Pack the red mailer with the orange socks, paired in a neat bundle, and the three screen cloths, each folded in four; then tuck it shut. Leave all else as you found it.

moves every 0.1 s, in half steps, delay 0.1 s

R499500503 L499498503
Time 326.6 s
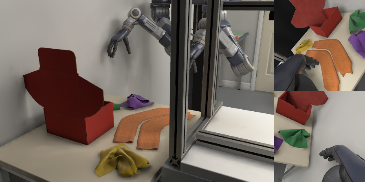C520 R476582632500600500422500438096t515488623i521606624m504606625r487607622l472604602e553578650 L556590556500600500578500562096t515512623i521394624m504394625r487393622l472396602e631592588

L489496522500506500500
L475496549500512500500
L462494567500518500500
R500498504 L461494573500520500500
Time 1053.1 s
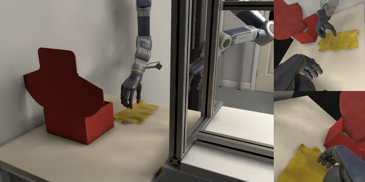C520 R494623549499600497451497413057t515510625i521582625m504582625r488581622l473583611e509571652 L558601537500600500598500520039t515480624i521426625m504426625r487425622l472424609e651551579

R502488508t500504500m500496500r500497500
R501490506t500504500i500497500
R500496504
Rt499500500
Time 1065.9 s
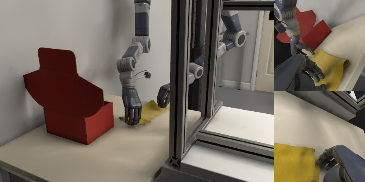C520 R492632526480597514540521411040t516520624i521574625m504576625r488574622l472576609e505566615 L529632563467593481580538546010t515466624i521441625m504441625r487440622l472438609e628561617

R500508509476504490500t499500500i500502501m500499500r500499500l500498500
R499510510475502489500t500503500i500500501r500498500l500497500
R498508508482496492500t500501500l500499500
R495506507492486498500t500499500i500502500r500502500l500502500
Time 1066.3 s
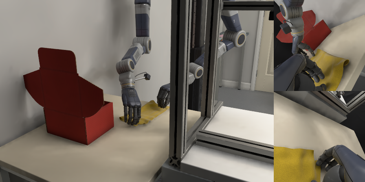C520 R493633526487599499537504407036t515522624i521571625m504575625r488571622l472573609e506569623 L529632563467593481580538546010t515466624i521441625m504441625r487440622l472438609e628561617

R494506506500482500500t500495500i500505500m500502500r500506500l500507500
R494504506502480499500t500496500i500502500m500501500r500504500l500505500 Lt501507502
R494504506500482500500t500491500i501507500m500505500r500507500l500507500
R494504506500484500500t499494501i501504501m500501500r500502500l500502500
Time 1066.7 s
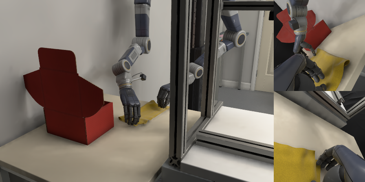C520 R492633526489599494548500412040t515520624i520574625m504576625r488575622l472577609e505569623 L529632563467593481580538546010t515466624i521441625m504441625r487440622l472438609e628561617

R494504506500484500500t499489500i501510500m500505500r500506500l500506500 Lt500507502
R492504507500484500500t499492501i500506501m500501500r500501500l500501500
R492504507500486500500t499486500i500512500m500506500r500506500l501505500
R494504506500488500500t498491500i500506500m500501500r500501500l500501500
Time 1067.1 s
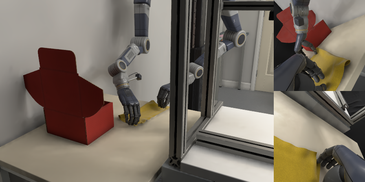C520 R491633527490599492557499418050t516515624i521580625m504580625r488580622l472583610e503568621 L529632563467593481580538546010t515466624i521441625m504441625r487440622l472438609e628561617

R494504506500488500500t498486499i500512499m500507500r500507500l501504500
R492504507500488500500i500502500m500504500r500505500l500504500
R491504505500490500500t498489499i500502500m500507500r500507500l500506499
R493502504500490500500i500499500l500504499
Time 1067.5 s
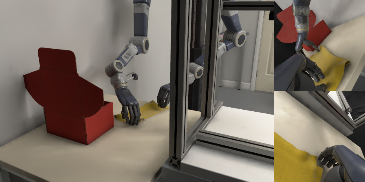C520 R489633527491599492564500423071t516502624i521591625m504585625r488586622l473587610e502568619 L529632563467593481580538546009t515465624i521441625m504441625r487440622l472438609e628561617

R493502504t497495499i500499500
R497502504t499500500i500498500
Rt499502500
Rt499504500
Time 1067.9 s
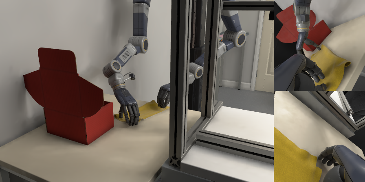C520 R488634528491599491567500426079t514497624i521591625m504589625r488590622l473591609e501567618 L529632563467593481580538546009t515465624i521441625m504441625r487440622l472438609e628561617

Rt499505500i500497500
Rt500505501i500497501
Rt500504501 Lt499509502
Rt500504501
